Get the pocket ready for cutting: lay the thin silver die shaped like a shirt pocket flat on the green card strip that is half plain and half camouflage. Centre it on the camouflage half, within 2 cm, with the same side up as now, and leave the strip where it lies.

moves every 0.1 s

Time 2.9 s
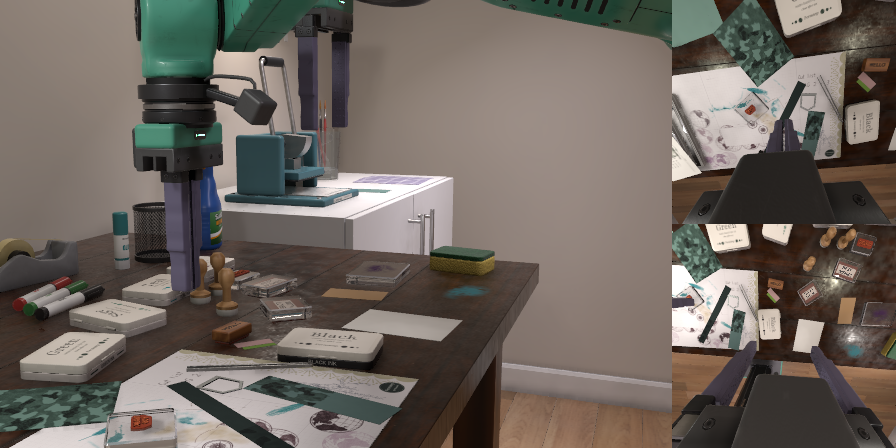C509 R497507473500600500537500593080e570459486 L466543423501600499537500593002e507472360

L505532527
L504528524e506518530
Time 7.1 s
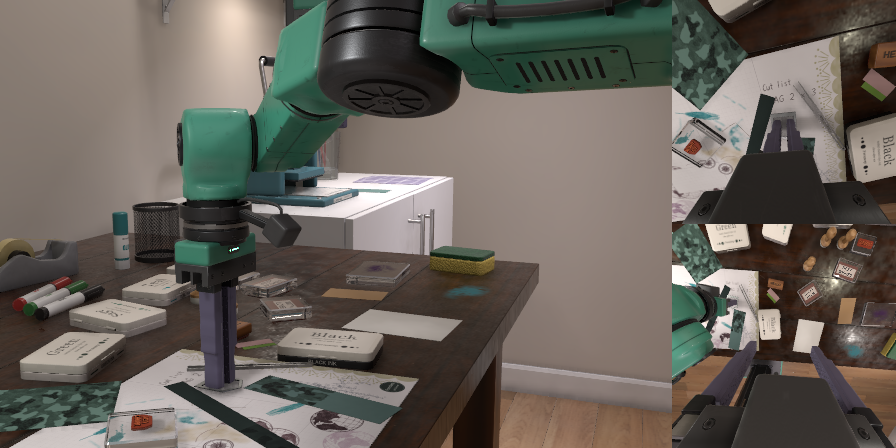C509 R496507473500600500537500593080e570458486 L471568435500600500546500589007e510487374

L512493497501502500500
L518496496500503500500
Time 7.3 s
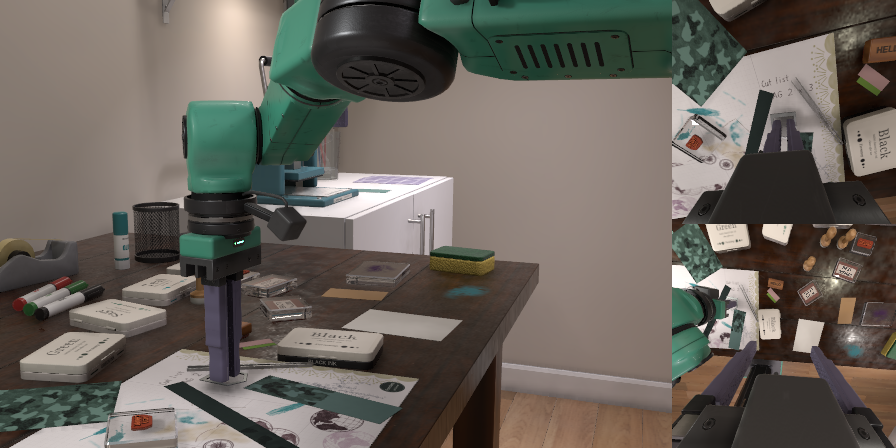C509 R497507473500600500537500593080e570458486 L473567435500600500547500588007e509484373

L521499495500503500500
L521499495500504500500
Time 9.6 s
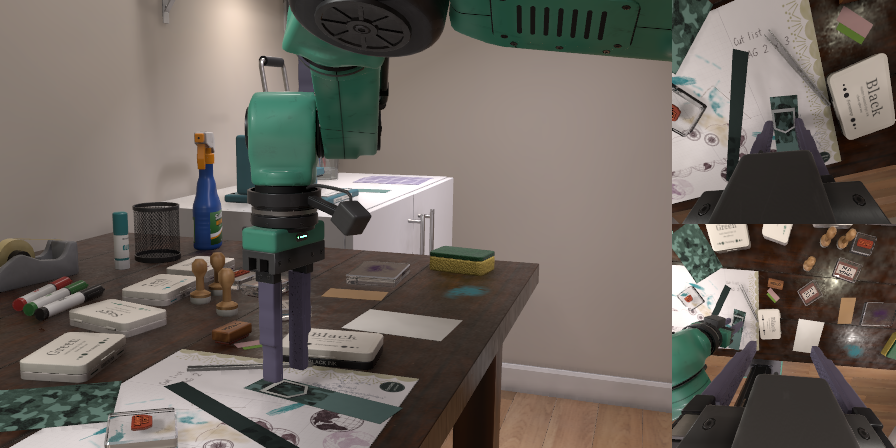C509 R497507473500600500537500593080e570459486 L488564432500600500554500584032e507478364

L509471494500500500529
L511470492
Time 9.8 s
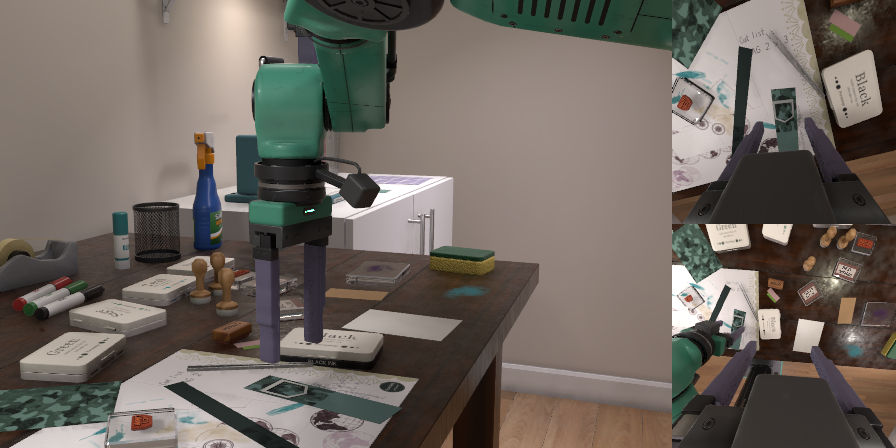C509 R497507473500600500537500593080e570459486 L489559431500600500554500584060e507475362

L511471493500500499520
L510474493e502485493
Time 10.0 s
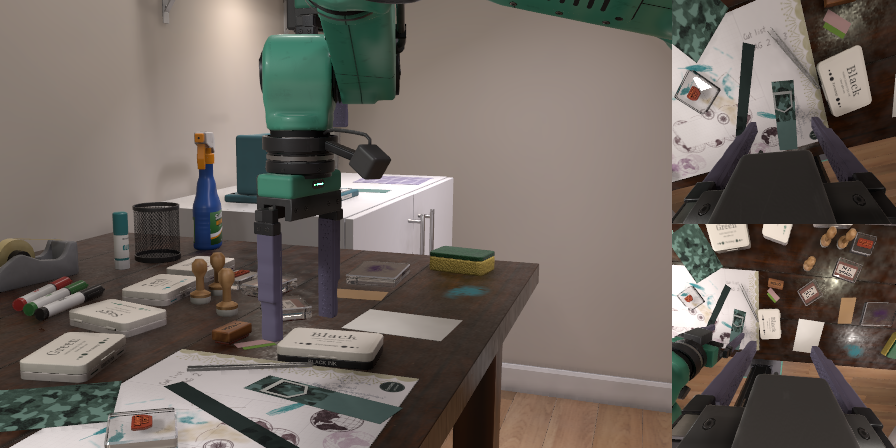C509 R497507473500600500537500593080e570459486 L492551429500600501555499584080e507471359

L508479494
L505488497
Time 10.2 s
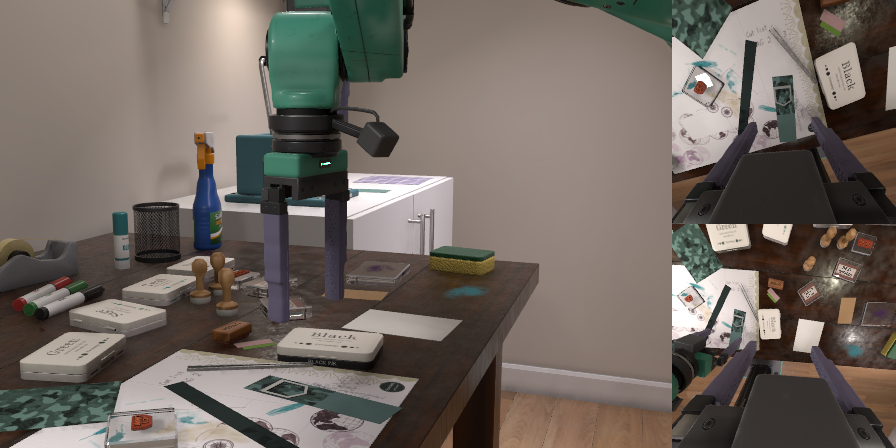C509 R497507473500600500537500593080e570458486 L493547428500600501554499584080e508468357

L502496499
hold
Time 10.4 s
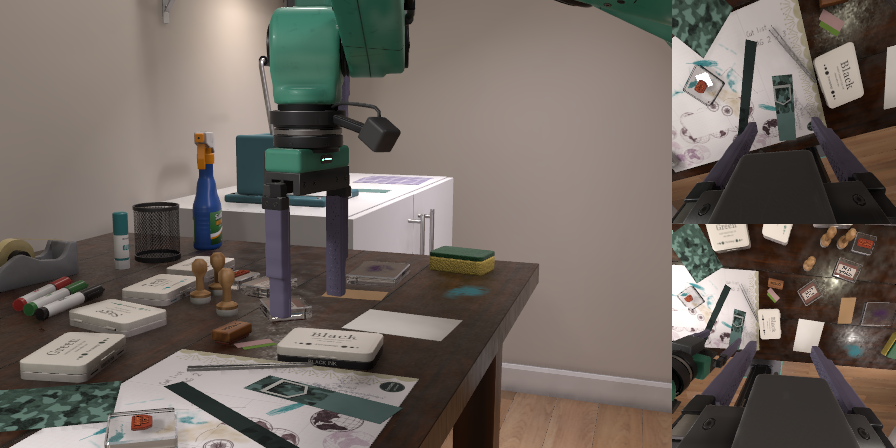C509 R497507473500600500537500593080e570458486 L493547428500600500554499584080e508467357

hold
hold
hold
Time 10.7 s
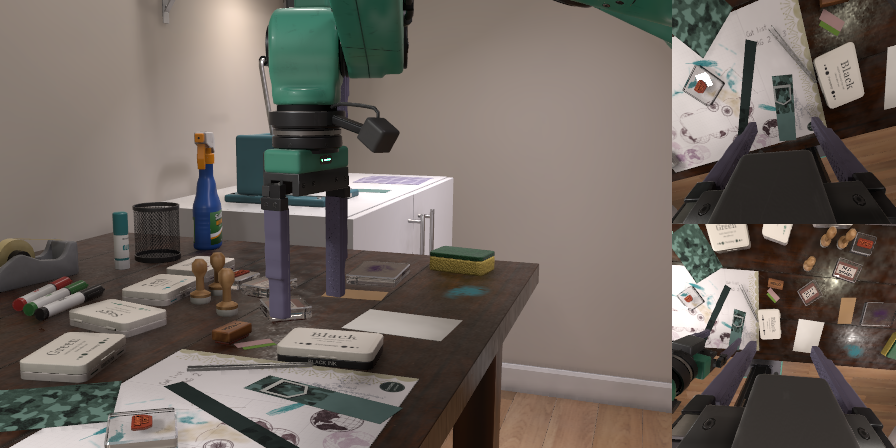C509 R497507473500600500537500593080e570458486 L493547428500600500554499584080e508468357

L502499498
hold
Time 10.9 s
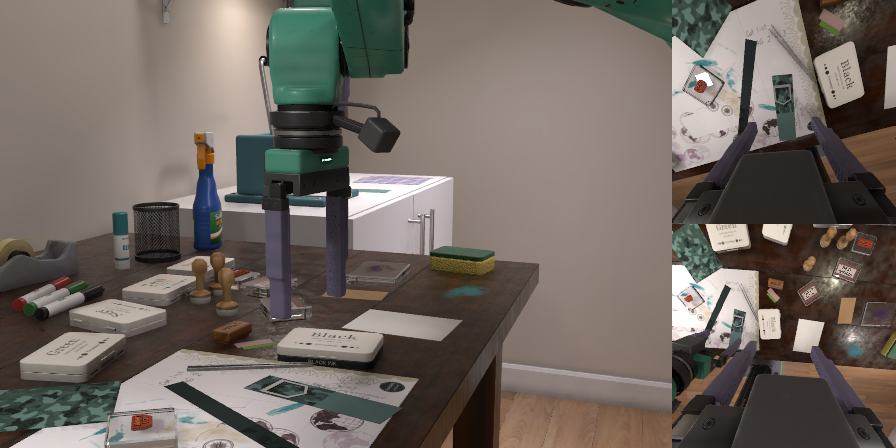C509 R497507473500600500537500593080e570458486 L494547428501600500554499584080e508467357

hold
hold
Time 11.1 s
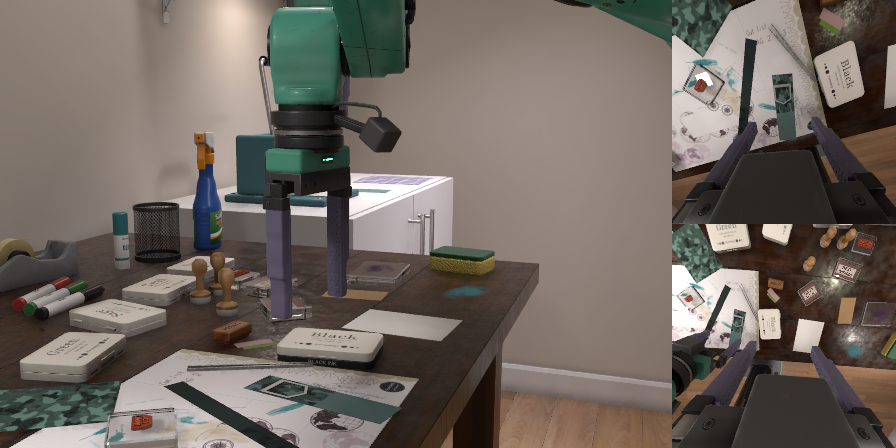C509 R497507473500600500537500593080e570458486 L494547428500600500554499584080e508467357

hold
hold
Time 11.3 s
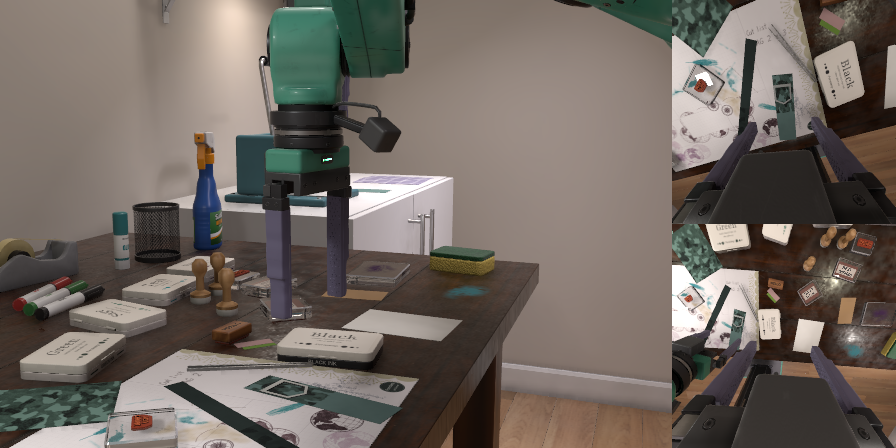C509 R497507473500600500537500593080e570458486 L494547428500600500554499584080e508467357

hold
hold
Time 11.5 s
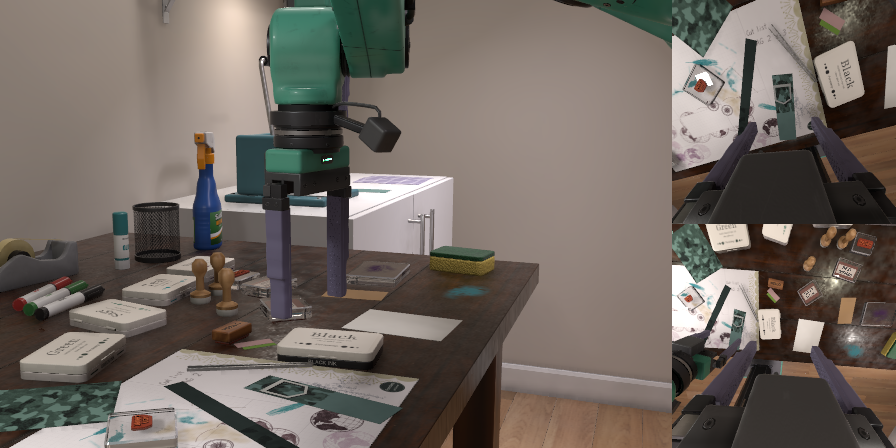C509 R497507473500600500537500593080e570458486 L494547428500600500554499584080e508467357

hold
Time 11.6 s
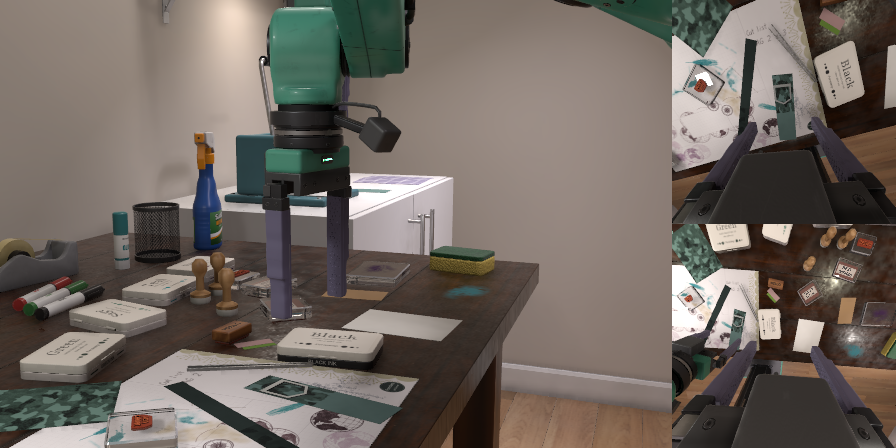C509 R497507473500600500537500593080e570458486 L494547428500600500554499584080e508467357

hold
hold
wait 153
done
